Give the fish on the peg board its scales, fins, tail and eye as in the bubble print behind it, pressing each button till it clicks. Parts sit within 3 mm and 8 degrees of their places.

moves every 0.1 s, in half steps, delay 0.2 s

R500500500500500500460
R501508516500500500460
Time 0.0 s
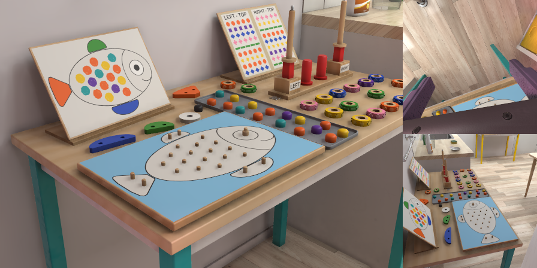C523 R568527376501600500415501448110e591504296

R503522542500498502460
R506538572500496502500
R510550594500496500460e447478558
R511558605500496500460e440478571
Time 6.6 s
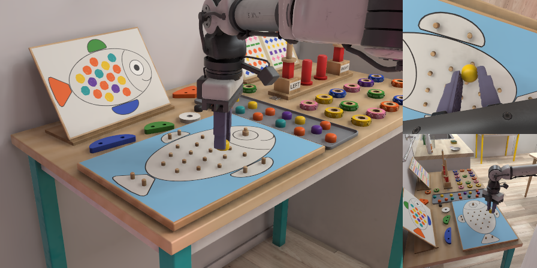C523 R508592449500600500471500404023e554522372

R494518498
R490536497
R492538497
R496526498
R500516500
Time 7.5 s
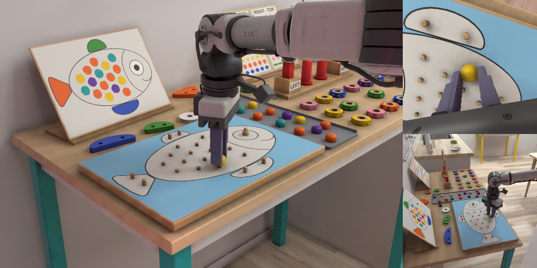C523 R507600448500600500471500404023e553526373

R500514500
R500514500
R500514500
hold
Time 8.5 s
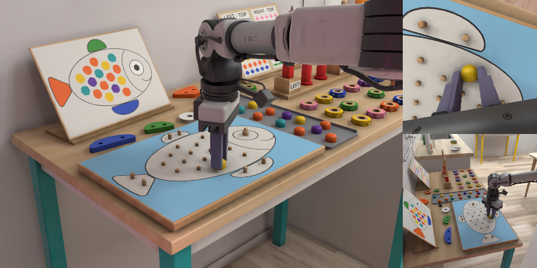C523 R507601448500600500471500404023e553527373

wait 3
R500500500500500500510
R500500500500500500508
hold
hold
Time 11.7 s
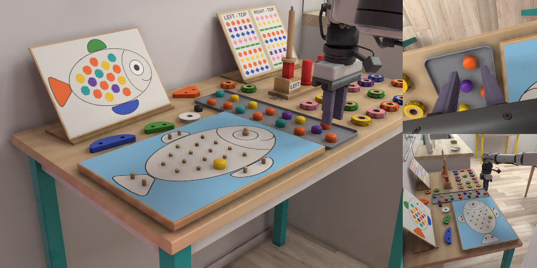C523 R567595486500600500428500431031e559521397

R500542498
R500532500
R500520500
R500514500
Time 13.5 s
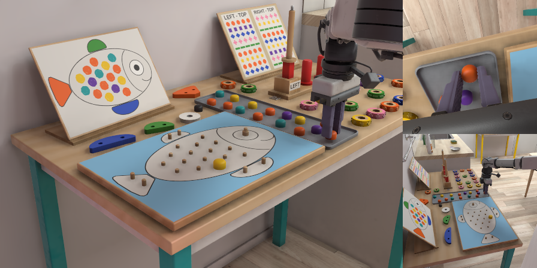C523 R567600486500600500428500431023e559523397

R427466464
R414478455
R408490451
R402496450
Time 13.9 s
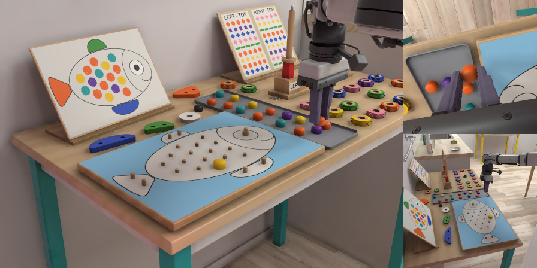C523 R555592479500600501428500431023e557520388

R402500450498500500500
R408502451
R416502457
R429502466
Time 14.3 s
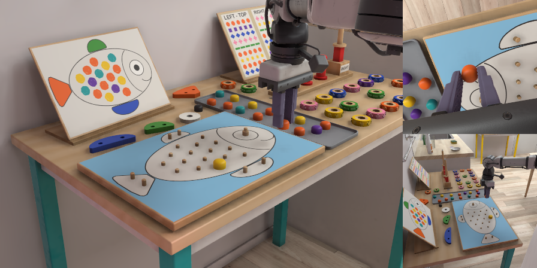C523 R534591468501600500428501431023e555521381

R448504474
R466504483
hold
hold
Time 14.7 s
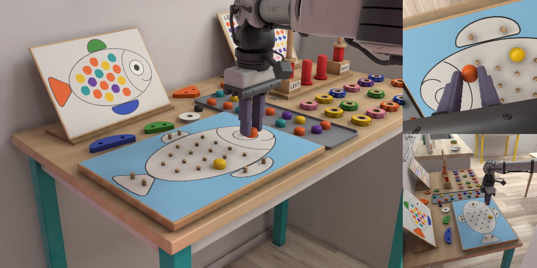C523 R521591461501600500428501431023e554522378

hold
R500500500
R500504500
R498520502
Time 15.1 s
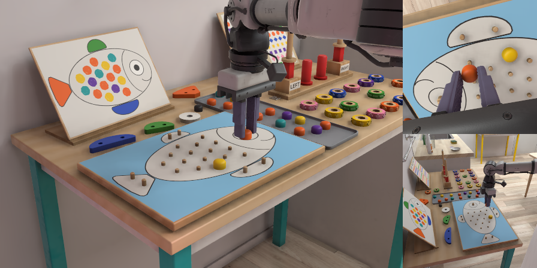C523 R520592460500600500428500431023e554522378

R498536502
R500536502
R500528500
R500518500
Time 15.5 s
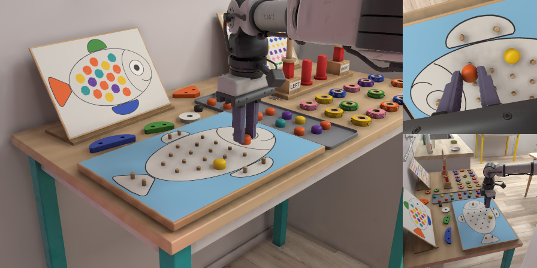C523 R519597461501600500428500431023e554525379

R500514500
R500512500
R500512500
R500512500
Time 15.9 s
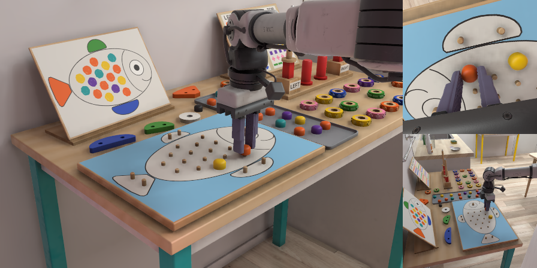C523 R519600461500600500428500431023e554527379

R500516500
hold
hold
R498502500
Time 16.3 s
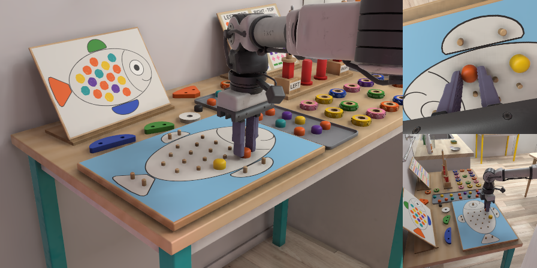C523 R519601460500600500428500431023e554527379

hold
hold
hold
R500500500
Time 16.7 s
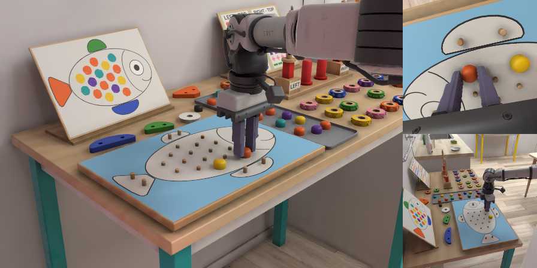C523 R519601460500600500428500431023e554527379

hold
hold
hold
R500500500500500500510
R500500500500500500508
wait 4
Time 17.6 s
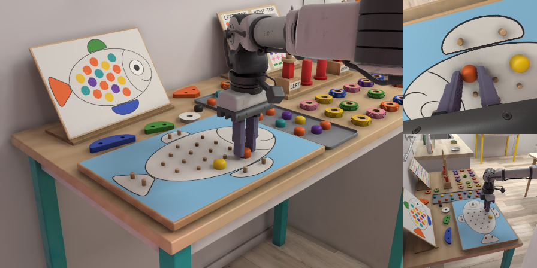C523 R519601460500600500428500431033e554527379

R500494500
R498474500
R502456504500498500500
R519456516500488500500
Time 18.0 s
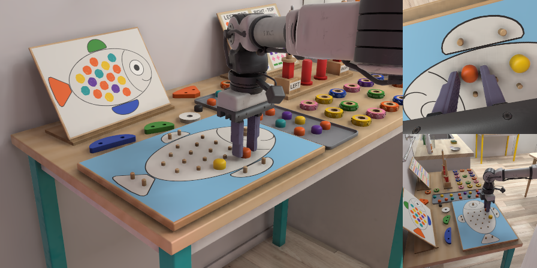C523 R519600460500600500428500431031e554526379

R537470533500478500500
R556482550500468500500
R569490559500458500500
R578496566500454500500
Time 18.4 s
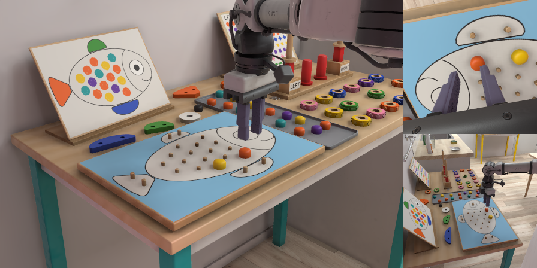C523 R525592465500600500436500423031e555522383

R580498570502452500500
R582500572502450500500
R582500570500450500500
R582502570500450500500
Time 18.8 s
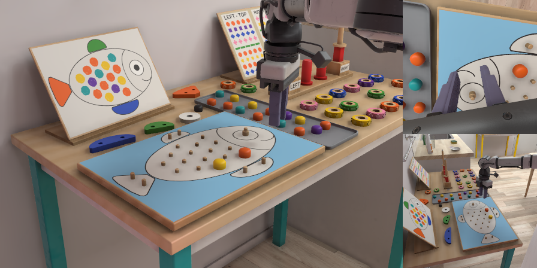C523 R541591480500600500466500406031e558521394

R580502568500450500500
R575504564502454500500
R567508555502460500500
R550516542502470500500
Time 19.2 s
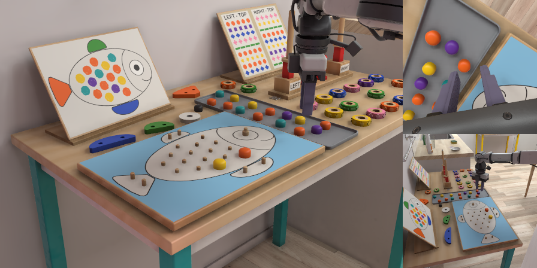C523 R559592495500600500502500400031e564520408

R535520531500478500500
R517514517
hold
hold
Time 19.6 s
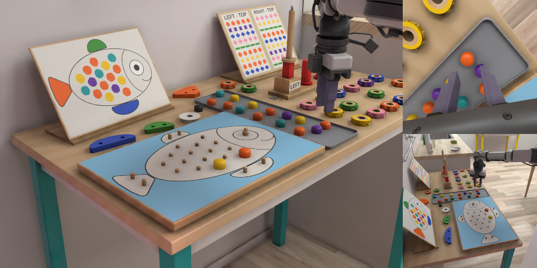C523 R568595504500600500523500403031e568522415

hold
R500520498
R500540498
R500544498
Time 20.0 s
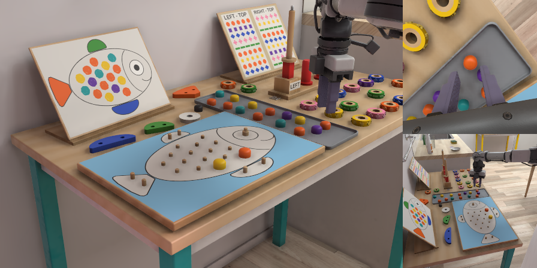C523 R568595504500600500523500403031e568523415

R502532500
R502520500
R500512500
R498506500
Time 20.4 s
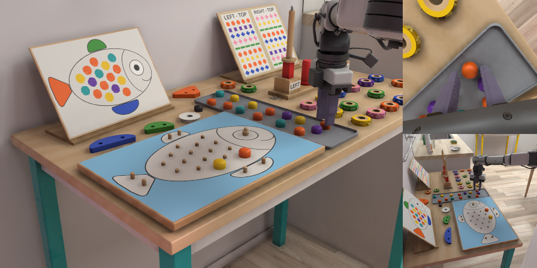C523 R569603503500600500523500403031e568527415

hold
R500500500
hold
R500500500500500500469
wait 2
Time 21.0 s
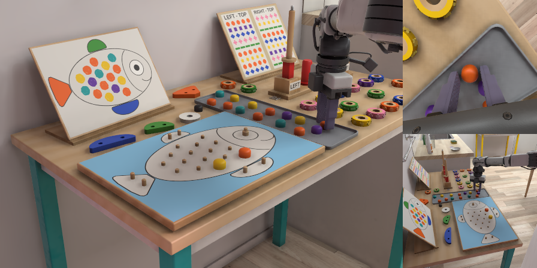C523 R569605503500600500523500403031e568527416

hold
hold
hold
R500496500
R500478500
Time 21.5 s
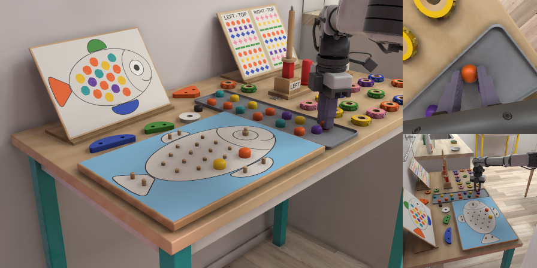C523 R569605503500600500523500403023e568527416

R496460496
R478450482
R457452465
R434460449
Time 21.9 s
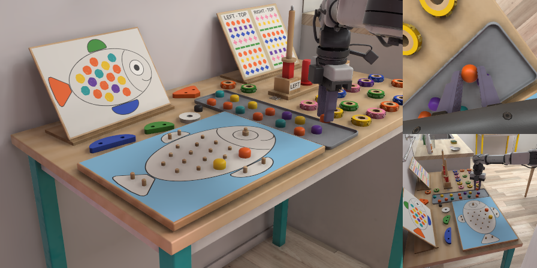C523 R567598502499600500523500403023e567523413

R418472434
R406486425
R401494422
R399498422500498500500
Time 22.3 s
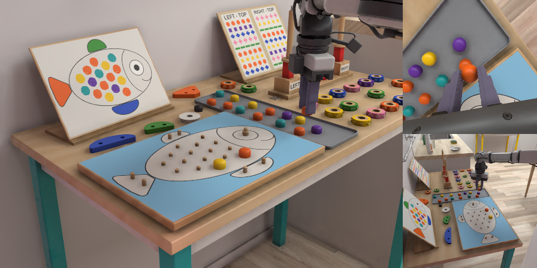C523 R550591488500600500523500403023e561520400

R399500420
R397502420
R397500420
R399500420
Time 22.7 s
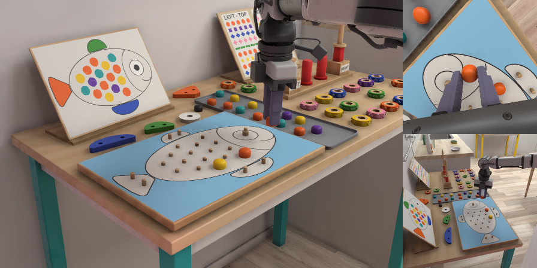C523 R528591471500600501524501403023e556520386

R399500422498500500500
R408502427
R419502436
R436502449
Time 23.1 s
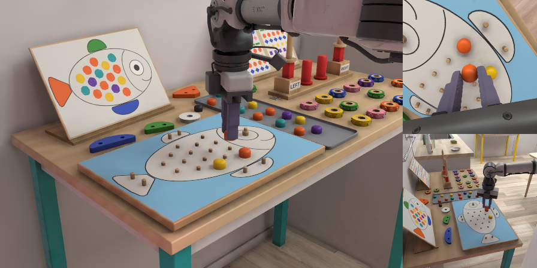C523 R507591454501600500523500403023e554522378

R455504464
R476504482
hold
hold
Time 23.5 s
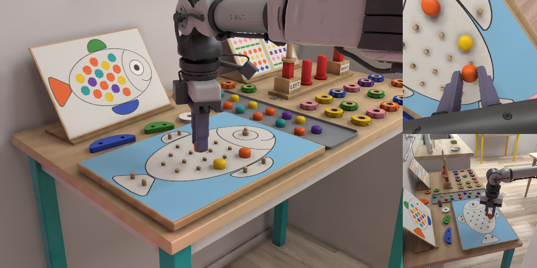C523 R497592446500600500524500403023e554524376

hold
hold
R500518500
R500536500
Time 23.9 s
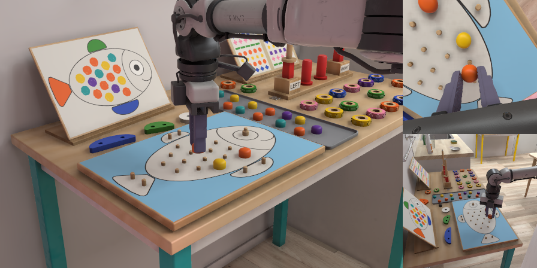C523 R497592446500600500524500403023e554523377

R500538502
R500526502
R500518500
R500514500
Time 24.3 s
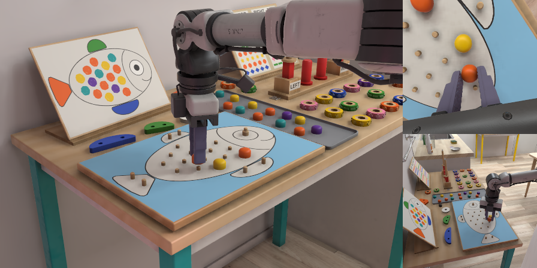C523 R497599446500600500524500403023e554527377

R500512500
R500512500
R500512500
R500514500
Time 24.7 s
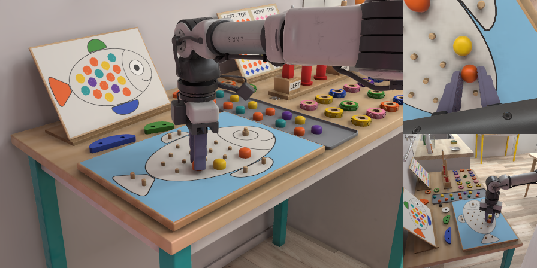C523 R497601446500600500524500403023e554528377

R500516500
hold
hold
R498502500
hold
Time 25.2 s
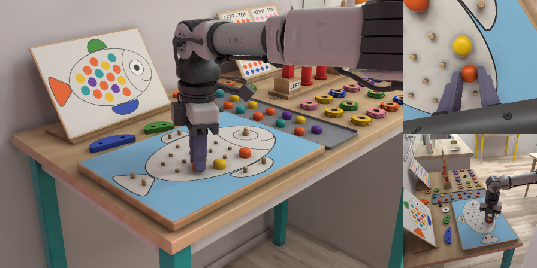C523 R497601446500600500524500403023e554529378

hold
hold
R500500500500500500500
hold
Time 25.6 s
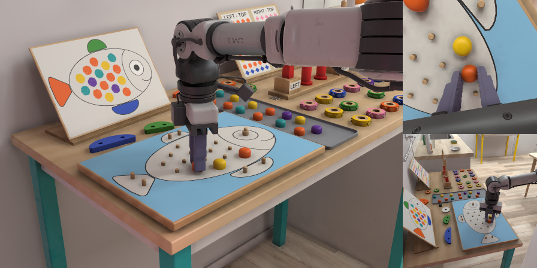C523 R497601446500600500523500403023e554529378

hold
hold
R500500500500500500510
R500500500500500500508
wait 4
R500498500
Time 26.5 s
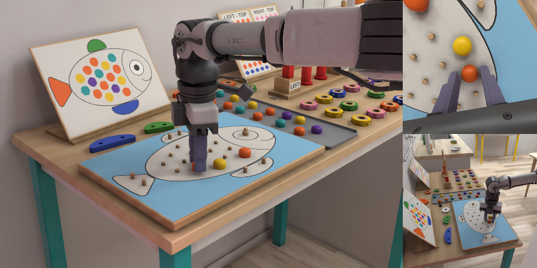C523 R497601446500600500523500403031e554529378

R500484500
R498474504
R496482520
R495496535
R498508526
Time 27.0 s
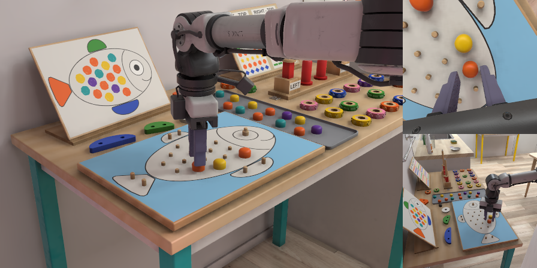C523 R496597448500600500523500403031e554527380

R499514508
R498518498
R500520498
R500522498
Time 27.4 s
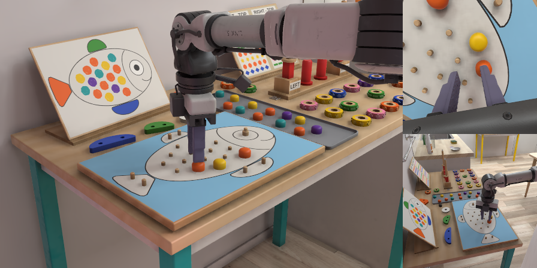C523 R496599451500600500523500403031e555529384

hold
hold
R500524500
R500528500
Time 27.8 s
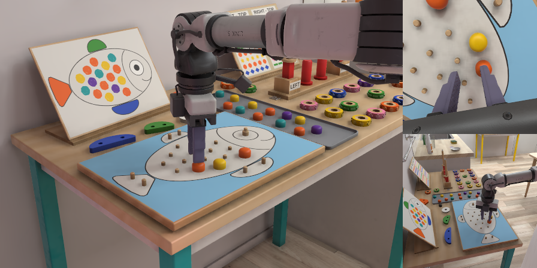C523 R496599451500600499524499403031e555529384

hold
R500528498502500500500
hold
hold
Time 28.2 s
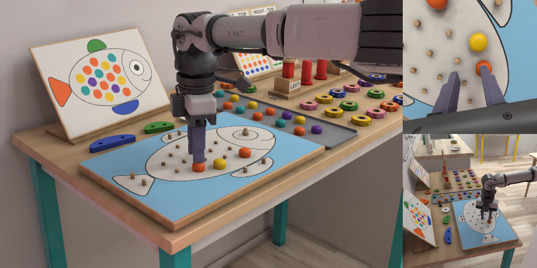C523 R496599451500600499524499403031e555529385

R498502500
R502480502
R519464513
R540458527
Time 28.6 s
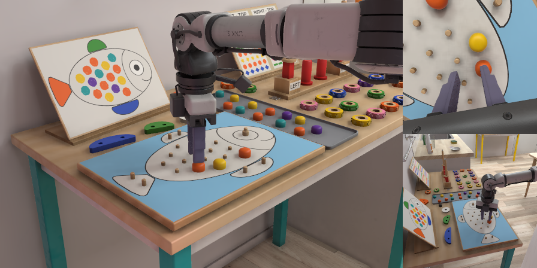C523 R496598451500600499524499403031e555528384

R562472543
R577486554
R587494561
R592496565
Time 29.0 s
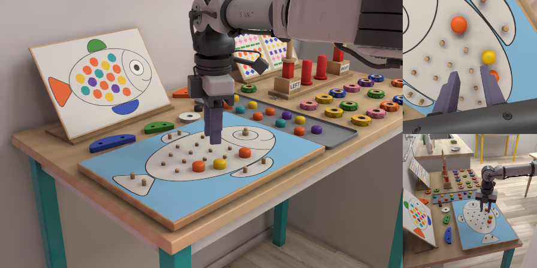C523 R508592459500600500524500403031e555523383

R594500567
R594500567
R596500565
R596500565
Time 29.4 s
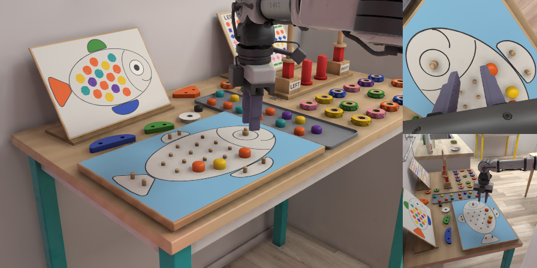C523 R528591474500600500524500403031e557521389

R594500567
R592502565
R585504559
R574508552
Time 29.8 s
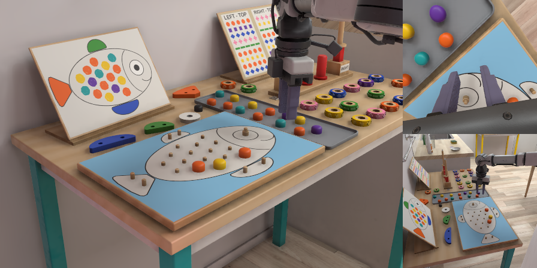C523 R548591488500600500524500403031e560520400

R559516539502502500500
R542522529
R521516516
hold
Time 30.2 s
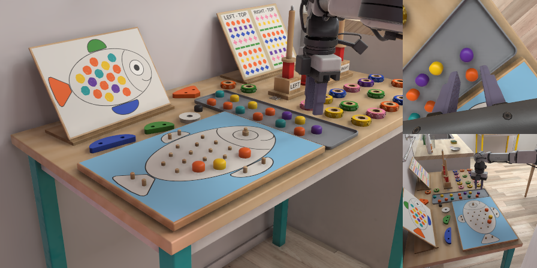C523 R562594497500600500523500403031e564522408

hold
hold
R502520498
R504540496
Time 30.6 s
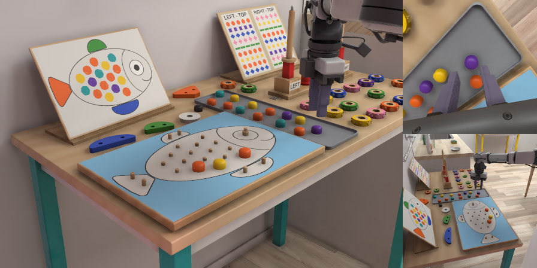C523 R562595498500600500523500403031e565522409

R502544496
R500532500
R500520500
R500512500
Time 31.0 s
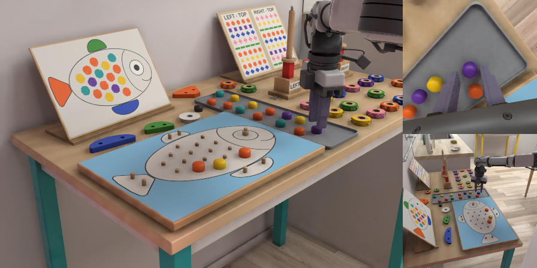C523 R562603497500600500523500403031e564526409

R500506500
hold
hold
hold
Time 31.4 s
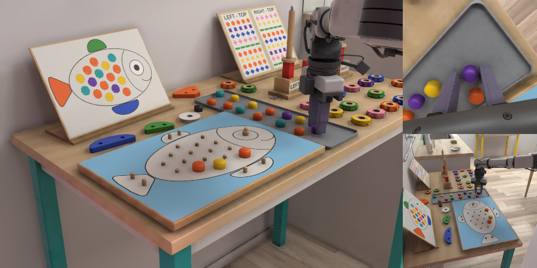C523 R563605497500600500523500403031e564527409

R500500500500500500469
hold
hold
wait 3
R500488500
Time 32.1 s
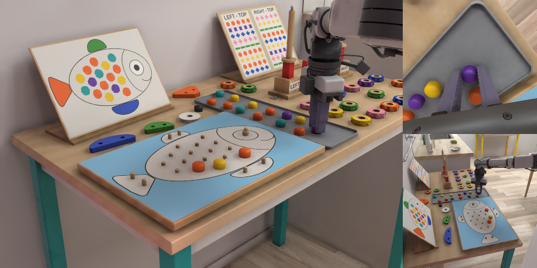C523 R563605497500600500523500403023e564527409

R500468500
R489454493
R472450478
R451456464
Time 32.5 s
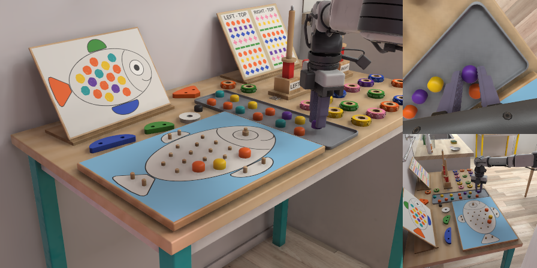C523 R562599497500600500523500403023e564524408

R434466451
R421478444
R415490439500498500500
R412498435
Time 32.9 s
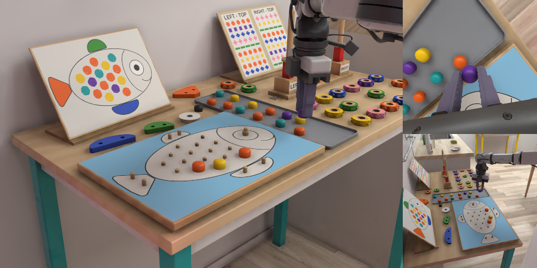C523 R549591487500600501523501403023e560520398

R412500435
R412500435498500500500
R412500435
R417502438
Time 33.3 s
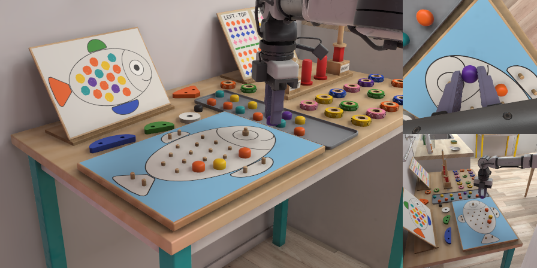C523 R530591473500600500523500403023e556520387

R423502444
R436502455
R451504466
R470504478
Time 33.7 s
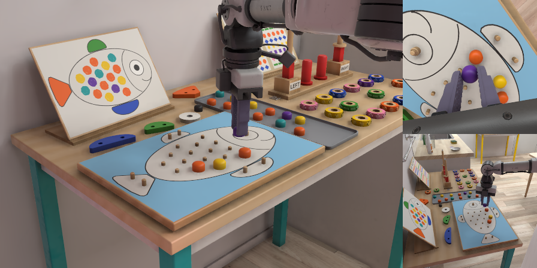C523 R514591461500600500524500403023e555522381

R487502491
hold
hold
hold
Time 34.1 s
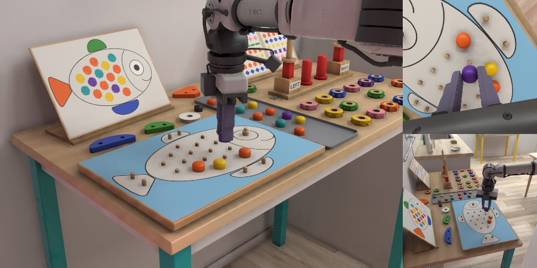C523 R510592458500600500524500403023e554522380

hold
R500518500
R500536502
R500538502
R500528500
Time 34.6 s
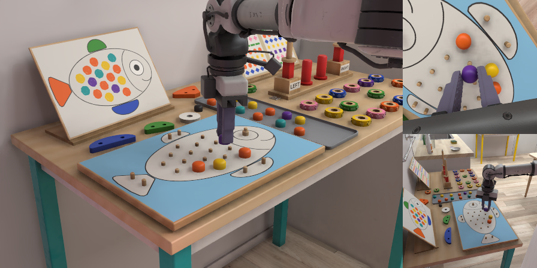C523 R510595458500600500524500403023e554524381

R500518498
R500514500
R500512500
R500512500
